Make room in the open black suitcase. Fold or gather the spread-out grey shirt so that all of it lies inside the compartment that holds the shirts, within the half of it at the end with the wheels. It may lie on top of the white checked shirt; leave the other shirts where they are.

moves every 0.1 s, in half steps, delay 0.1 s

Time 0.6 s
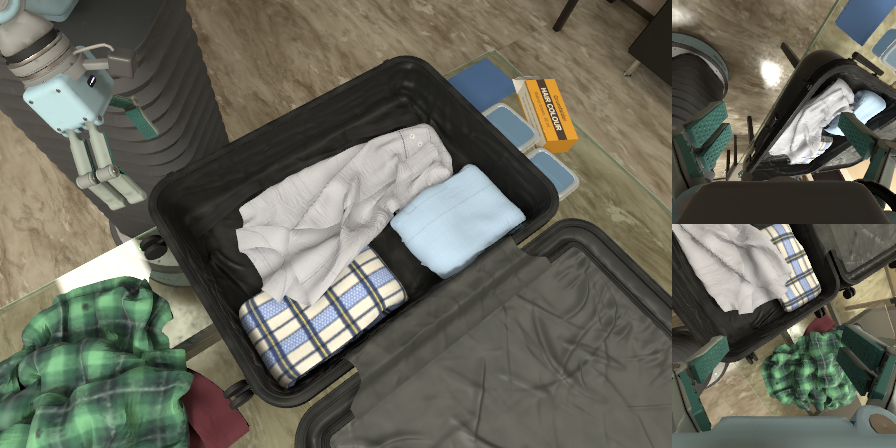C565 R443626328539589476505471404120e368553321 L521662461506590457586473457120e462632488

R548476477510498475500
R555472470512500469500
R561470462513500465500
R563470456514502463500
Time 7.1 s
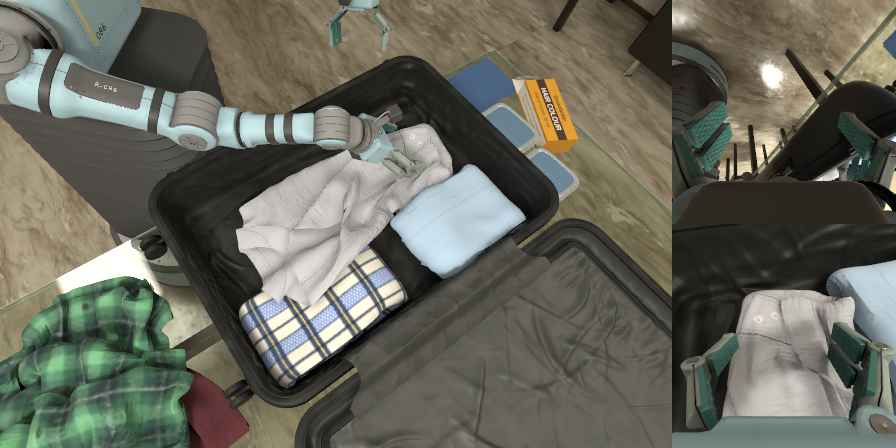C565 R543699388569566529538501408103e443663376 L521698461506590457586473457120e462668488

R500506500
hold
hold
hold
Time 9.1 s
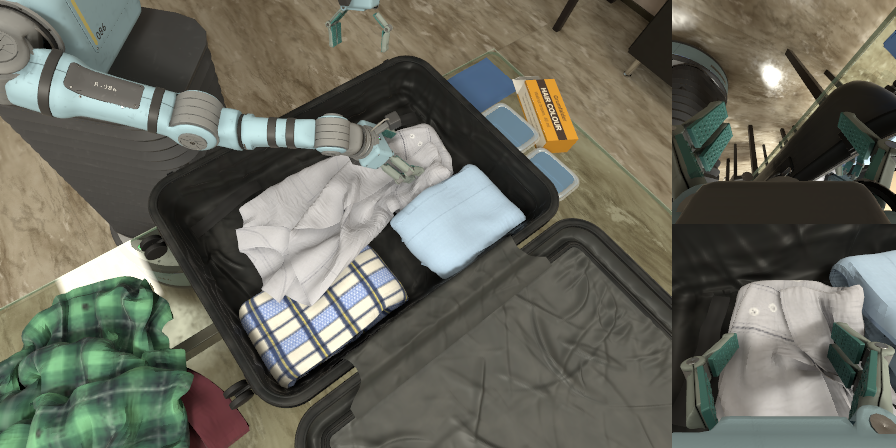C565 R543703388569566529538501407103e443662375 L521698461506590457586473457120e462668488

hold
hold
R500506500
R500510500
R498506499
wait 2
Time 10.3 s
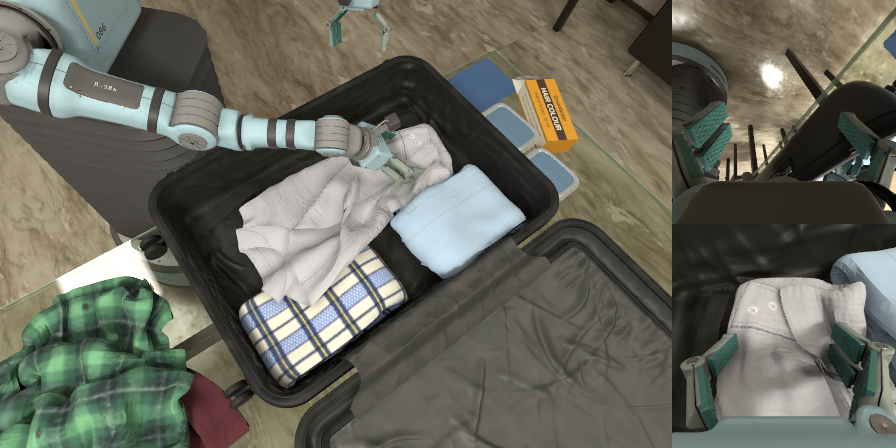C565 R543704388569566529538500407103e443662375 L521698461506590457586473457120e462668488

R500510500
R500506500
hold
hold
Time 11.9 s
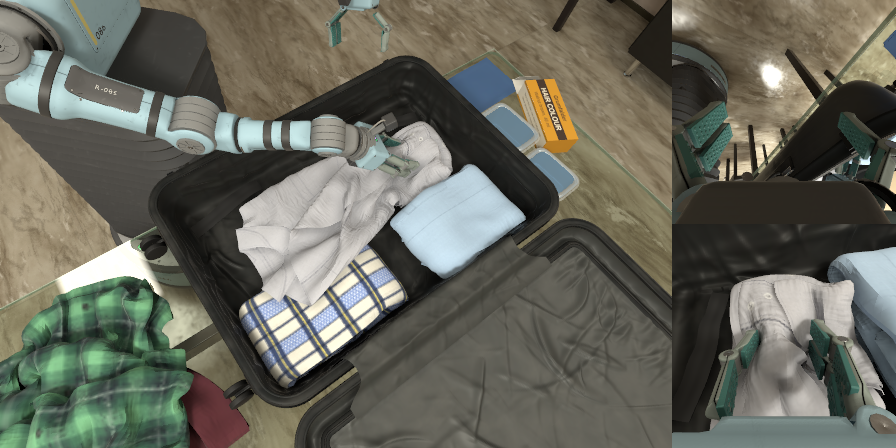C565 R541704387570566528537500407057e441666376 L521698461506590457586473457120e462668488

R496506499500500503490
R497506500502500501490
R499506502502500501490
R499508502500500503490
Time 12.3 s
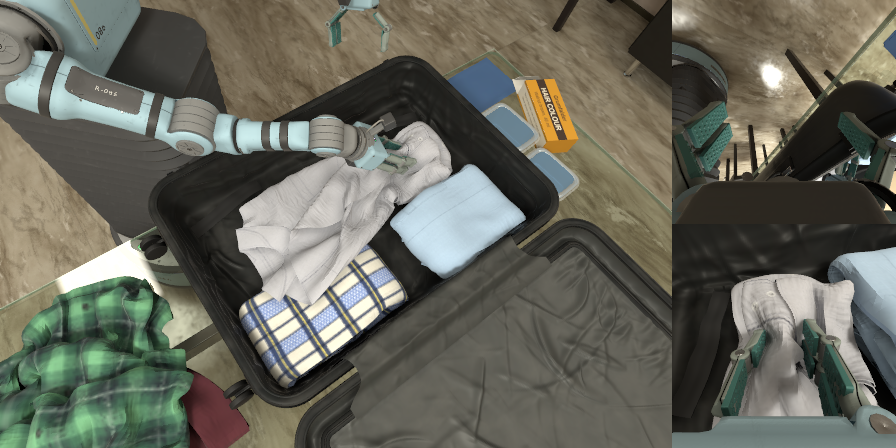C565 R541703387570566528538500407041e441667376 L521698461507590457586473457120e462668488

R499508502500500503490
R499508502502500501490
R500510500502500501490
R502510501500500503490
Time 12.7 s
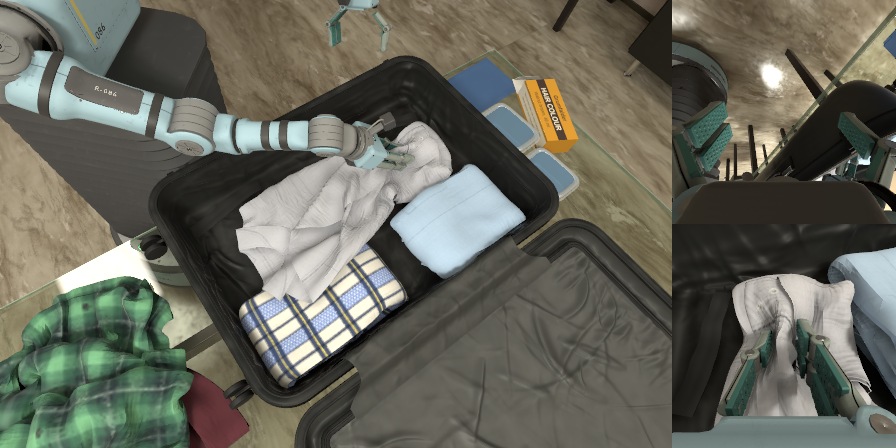C565 R541703387570566528538500407025e441667376 L521698461507590457586473457120e462668488

R500510503500500503490
R500510503500500503490
R499512502500500503490
R499512502500500503490
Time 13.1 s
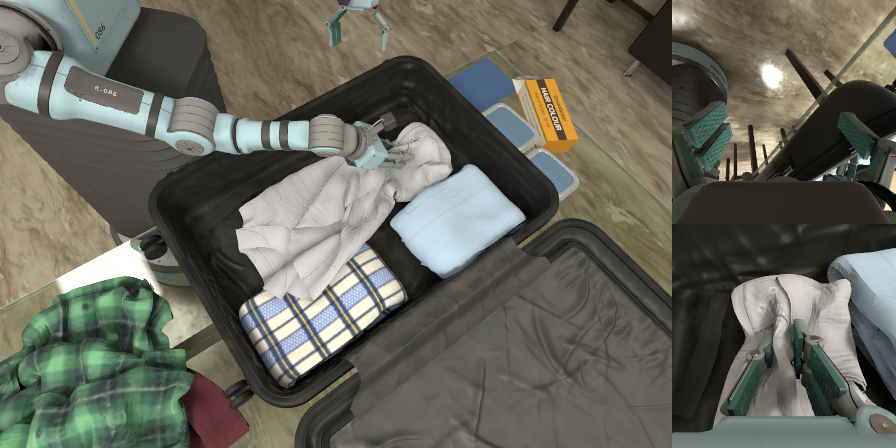C565 R541703387570566528537500407019e441667376 L521698461507590457586473457120e462668488

R499512502502500501491
R499512502502500501491
R499512502500500503500
hold
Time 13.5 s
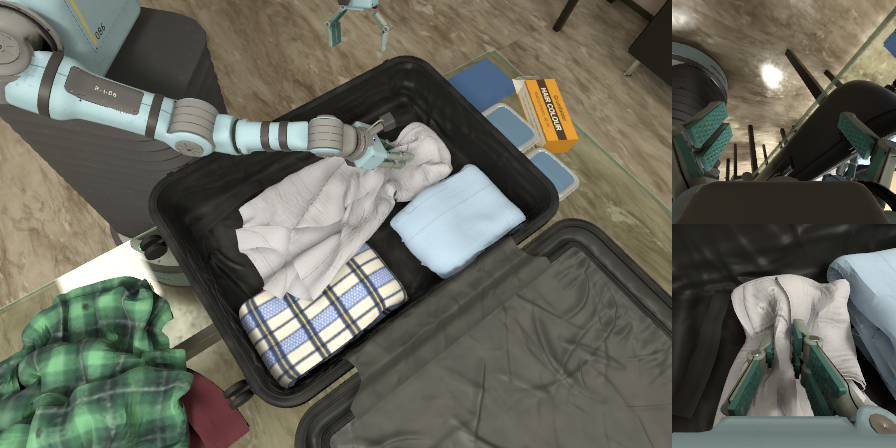C565 R541703387570565528537500407018e441667376 L521698461507590457586473457120e462668488

hold
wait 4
R500508503 L501498498
R500496503e500484500 L501486498e500486500
R499478502e500468500 L502470501e500468500
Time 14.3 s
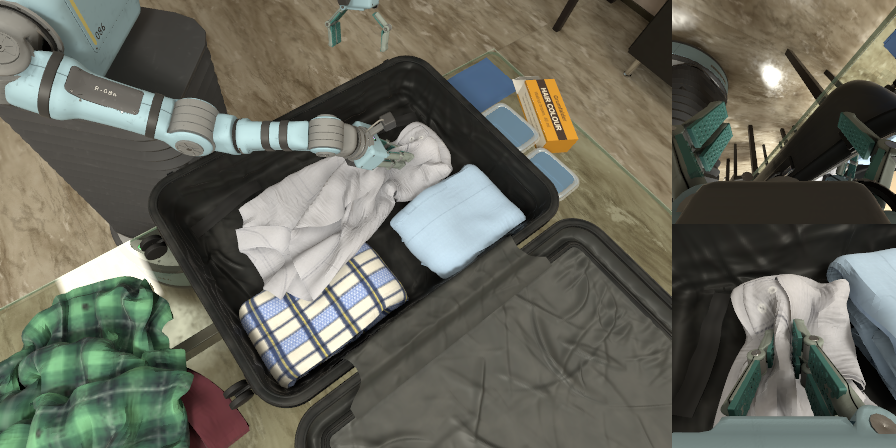C565 R541703387570566528537500407018e441666376 L521698461507590457586473457120e462667488

R499460502500500503492e500456500 L502454501e500454500
R499448502500500500492e500456500 L500448500e503452500
R499448502500500500492e500456500 L498450499e501454498
R500454500e500456500 L497454500e500456500
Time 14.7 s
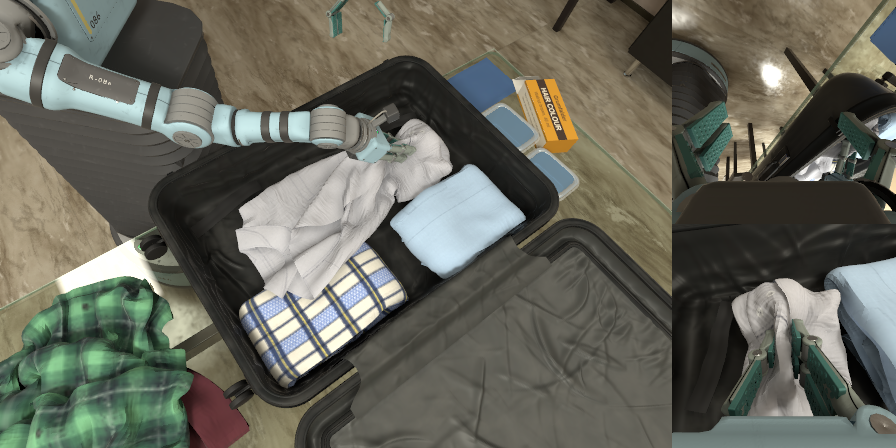C565 R541696387569567528537500407016e441659376 L521689461506590457586473457120e462660488

R500462500e500462500 L499462502e499462502
R500470500e498464499 L500472500e497466500
Re498476499 Le497480500
hold
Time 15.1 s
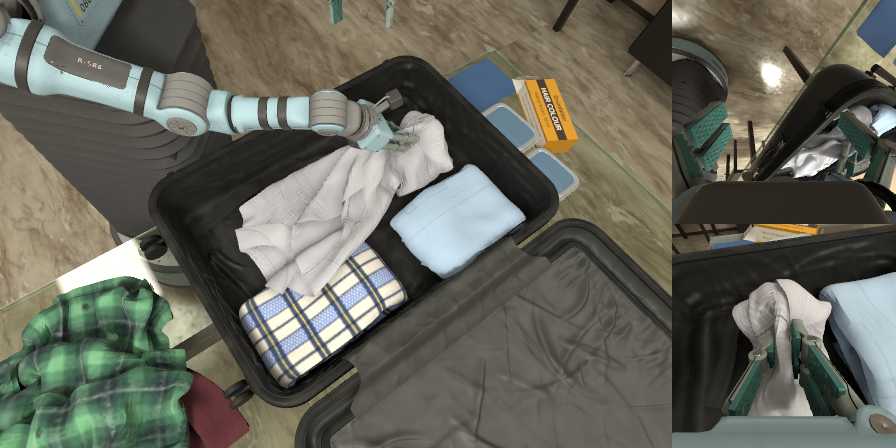C565 R541687387569567528538501407015e441651376 L521681461506590457586473457120e462652488

R498502499
hold
hold
hold
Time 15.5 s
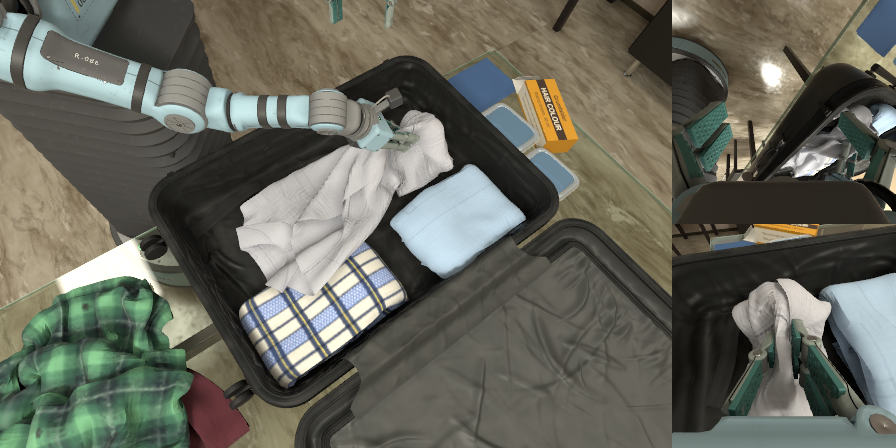C565 R541687387569567528538501407015e441650376 L521681461506590457586473457120e462651488

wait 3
R495492494
R486482488499498504500
R476472478500498507500
R466462471499498509500
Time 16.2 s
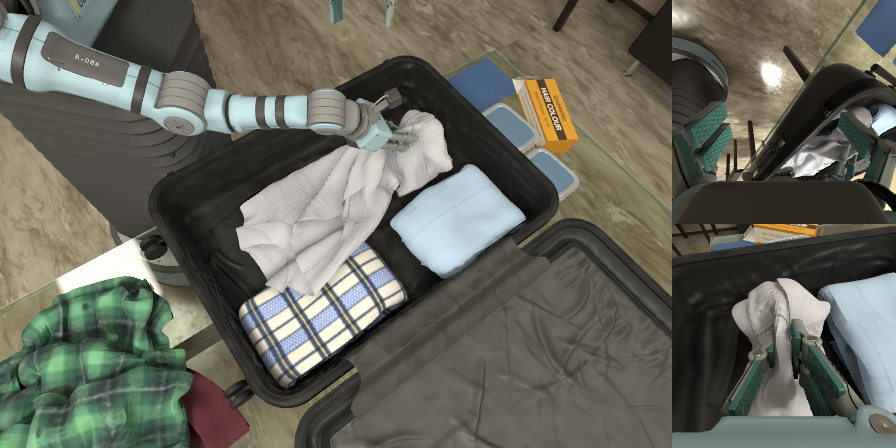C565 R539685385567568528538501408015e440652374 L521681461506590457586473457120e462651488

R453450462497498510500
R445442453498498513500
R439438447496498512500
R434440444495500511500
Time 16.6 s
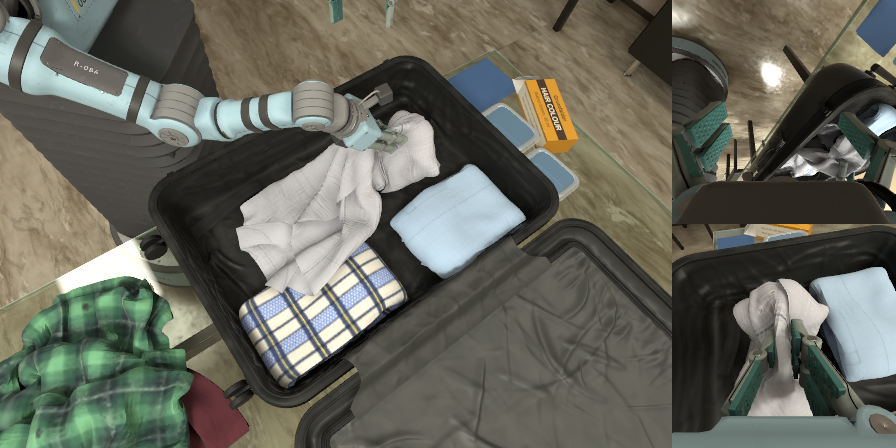C565 R531676378563572528538502408015e438655371 L521681461506590457586473457120e462651488

R428444439496502509500
R423452438497502508500
R422466437497502505500
R417474434
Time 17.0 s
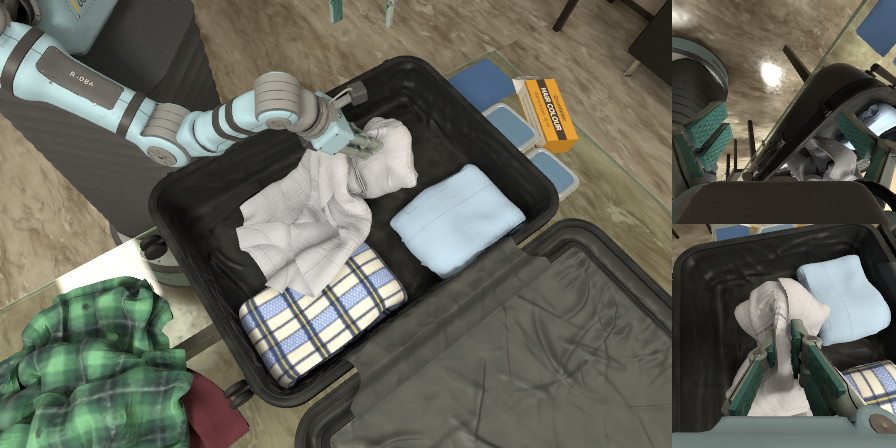C565 R516665366560576525537501407015e435657362 L521681461506590457586473457120e462651488

R414484434498502503500
R411492435497502505500
R411500435497502505500
R410506436495502507500
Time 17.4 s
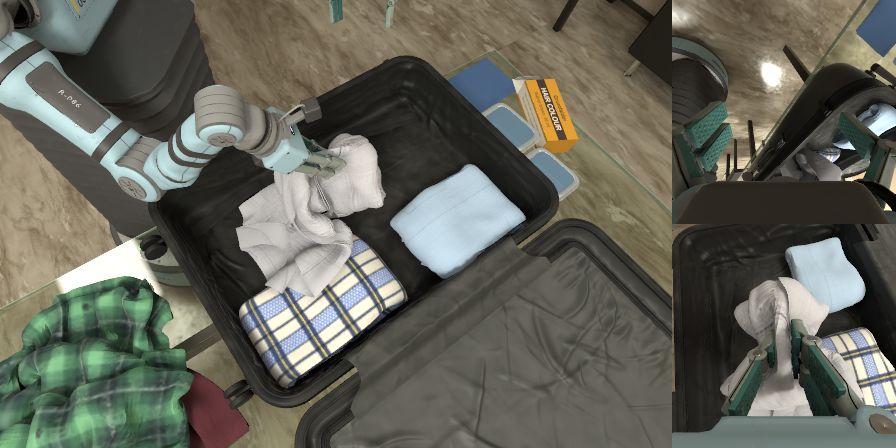C565 R499661353560577521535499406015e425662347 L521681461506590457586473457120e462651488

R410516436494504508500
R415530440493504510500
R431556451493502510500
R450580467496502509500
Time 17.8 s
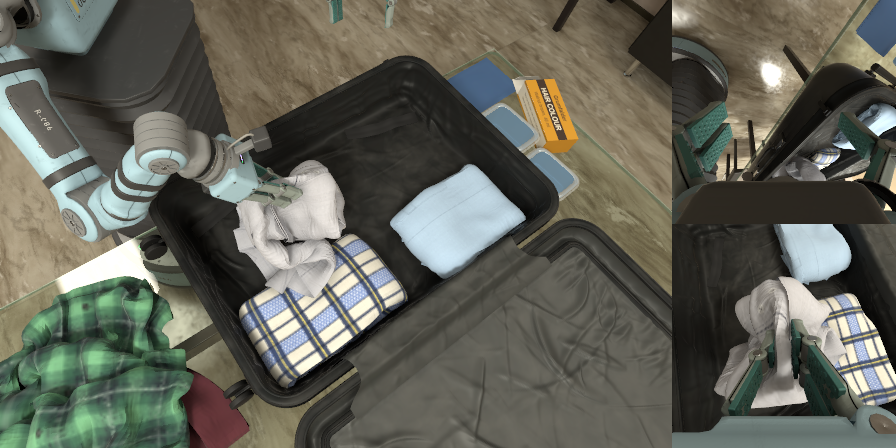C565 R479665338558580516532495405015e401663327 L521681461506590457586473457120e462651488

R476596485500502507500
R493602500
R504592508502504501500
R506576509
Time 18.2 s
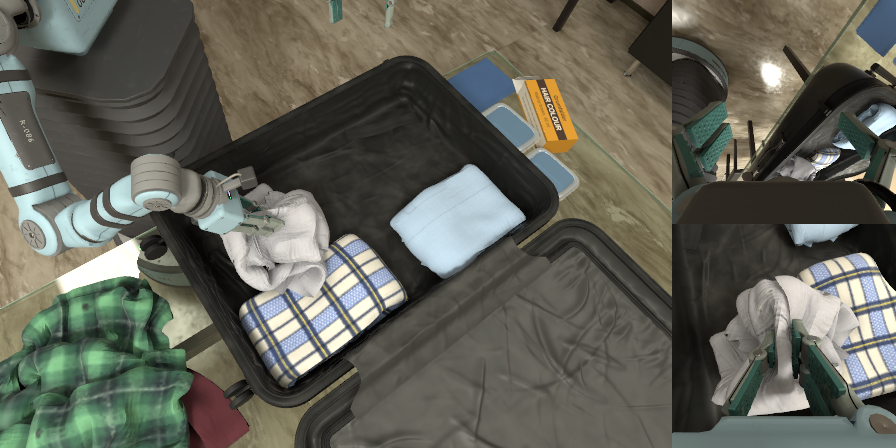C565 R475685336554583516532497405015e392670329 L521681461506590457586473457120e462651488

R505556506
R502538504
R502520501
hold
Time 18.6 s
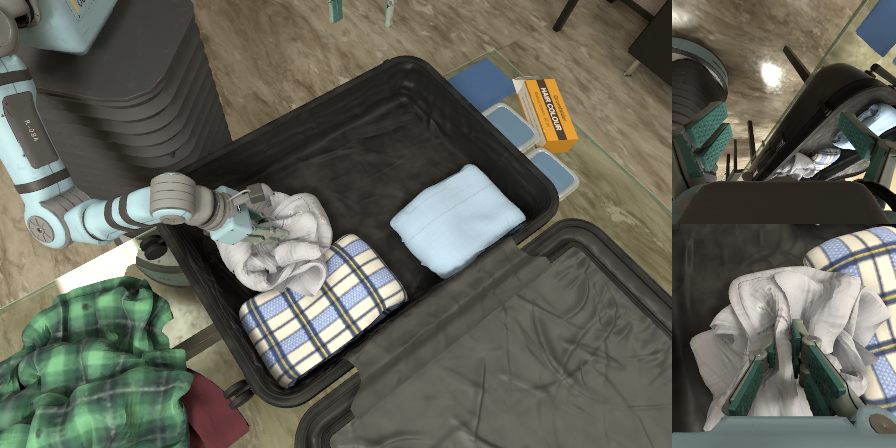C565 R476695337555582515531497405015e390673333 L521681461506590457586473457120e462651488

hold
R500504500
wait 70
R500500500500500500500
hold
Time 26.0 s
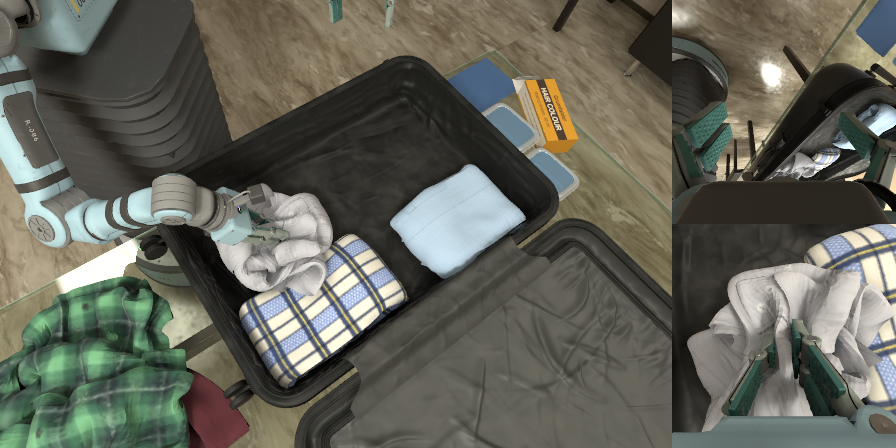C565 R476696337555582515531497405015e390674333 L521681461506590457586473457120e462651488

hold
hold
R501502498500500500539
hold
hold
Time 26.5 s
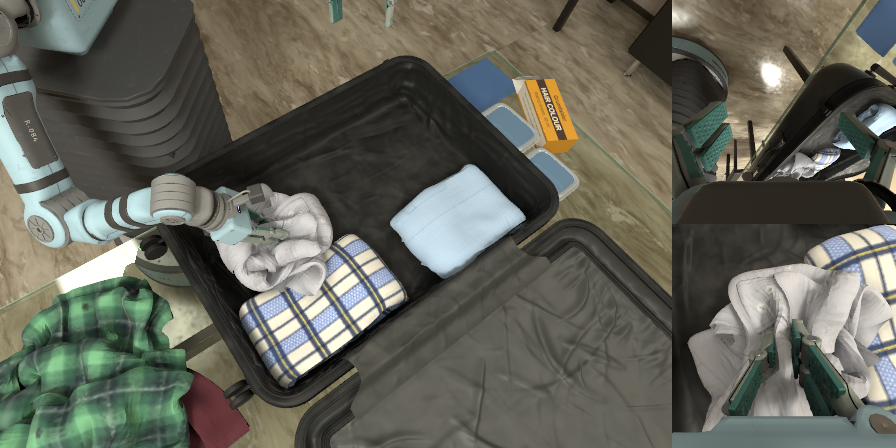C565 R476696337555582515531497405021e389673333 L521681461506590457586473457120e462651488

hold
hold
hold
R500498500500500500512
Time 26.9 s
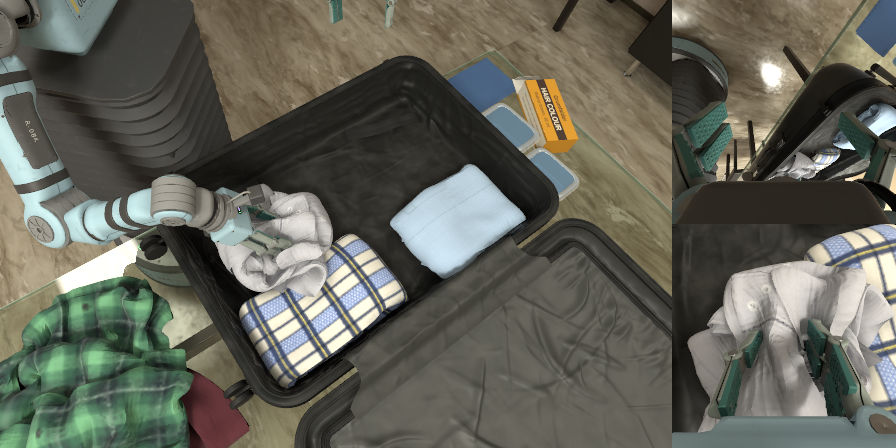C565 R476696337555582515531497405054e390673333 L521681461506590457586473457120e462651488

R496482499500502500500
R492460497500502500516
R488434496
R485418497498500499522
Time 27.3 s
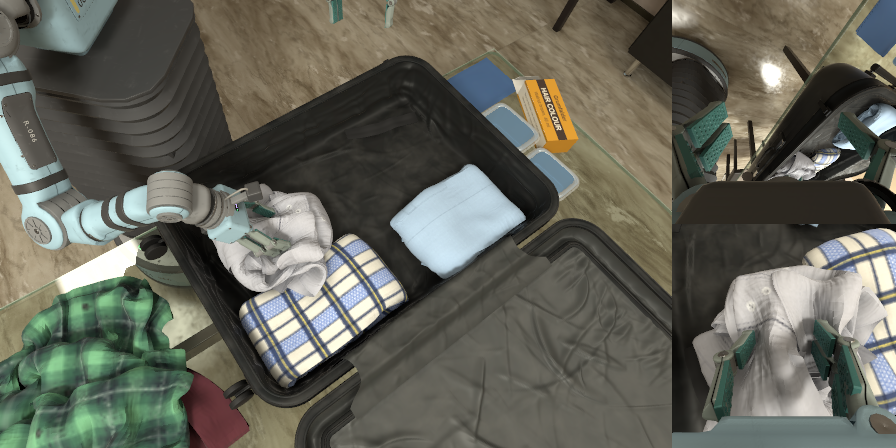C565 R475690337555582515530497405078e390670329 L521681461506590457586473457120e462651488

R483410496
R483410496498500499535
R488426496
R492448497498498499500
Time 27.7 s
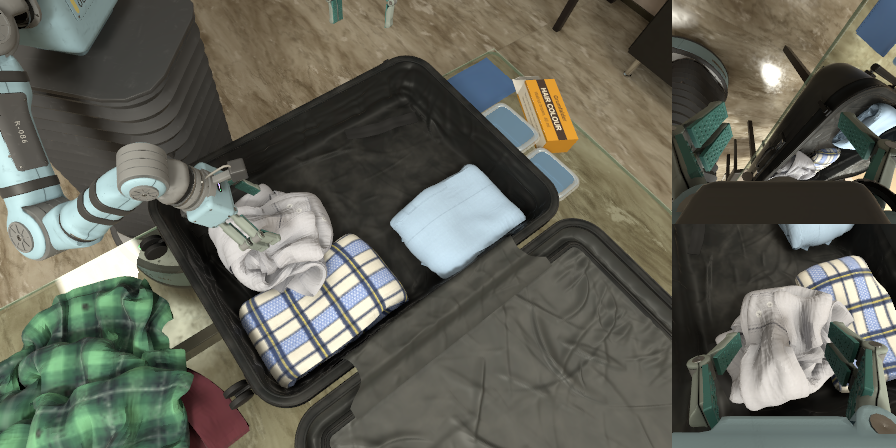C565 R471672336556582513529495405110e392661322 L521681461506590457586473457120e462651488

R496472499
R498490499500500500500
hold
hold
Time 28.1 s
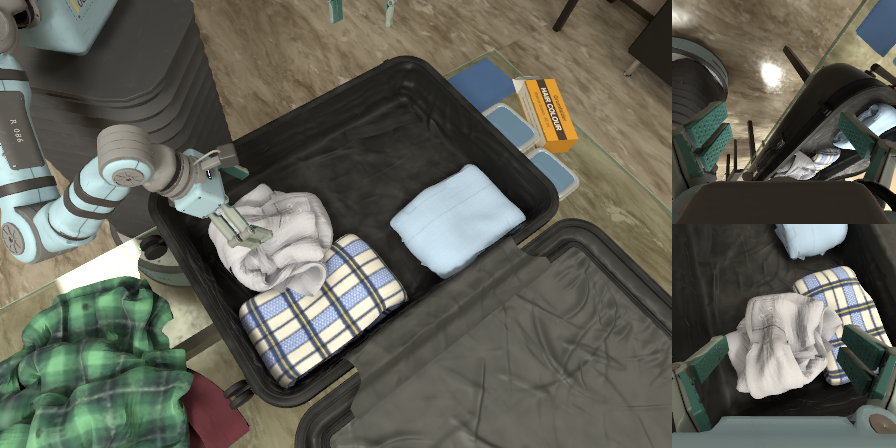C565 R471667336556582513530494405120e393659321 L521681461506590457586473457120e462651488

hold
hold
hold
hold
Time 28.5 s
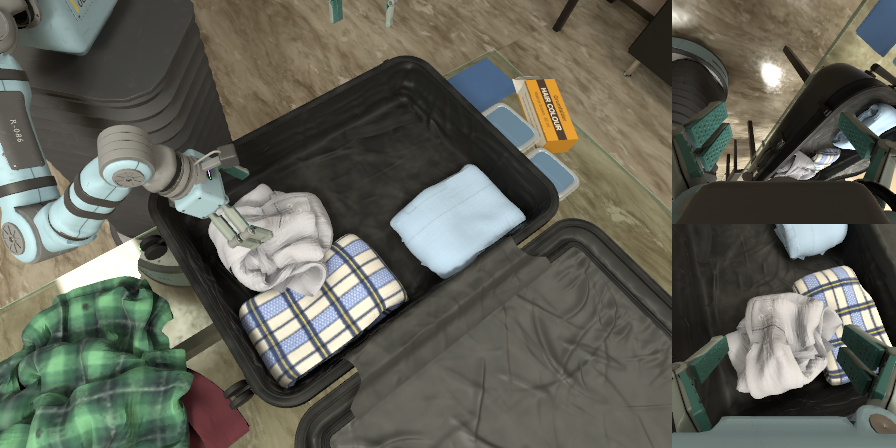C565 R471667336556582513530495405120e393659321 L521681461506590457586473457120e462651488

hold
hold
hold
hold
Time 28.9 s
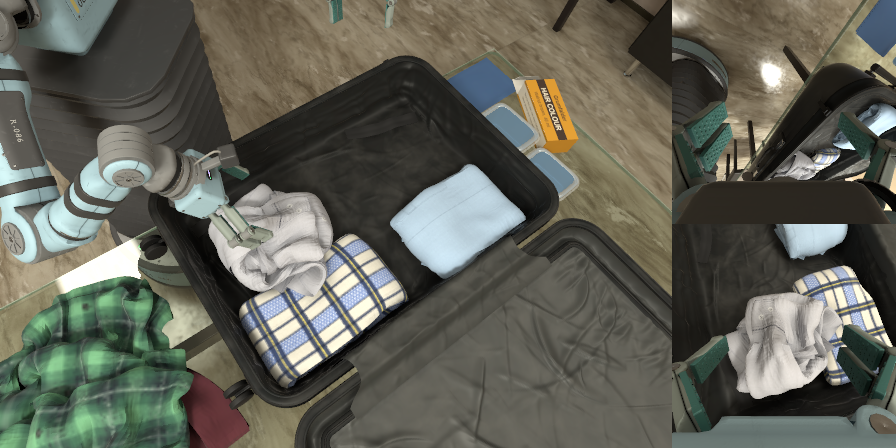C565 R471667336556582513530495405120e393659321 L521681461506590457586473457120e462651488

done
